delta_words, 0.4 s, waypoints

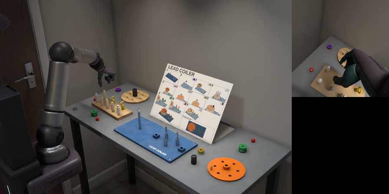R -272 795 1831, -16 98 13, 68 1 73, 27, tips 15 17 124, 15 75 125, 7 44 74, -10 40 66, -21 39 60. Base. Camera 1733, -2 44 90, 100 5 0

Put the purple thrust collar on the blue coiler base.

R right 47 down 61 away 159 tipaway 7 ccw 3 tipleft 7 open 4t500497501i500504501m499500500r500500500l500500500
